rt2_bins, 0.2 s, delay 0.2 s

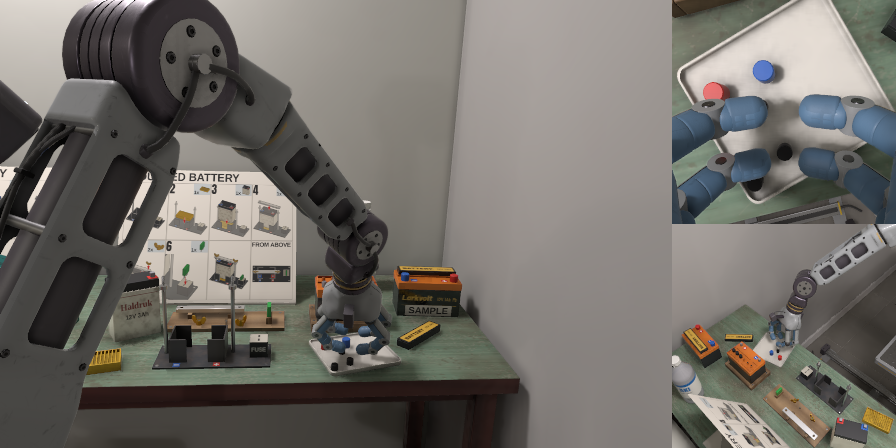R 691 508 32, 9 42 -90, 97 -23 0, 17, tips 18 -16 130, 18 16 130, -18 16 131, -18 -16 131. Camera 565 -302 454, 11 96 -25, 99 -10 4

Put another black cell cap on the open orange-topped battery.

0 128 128 124 128 128 128 220 128 128 128 128 128 128 128 128 128 128 128 128
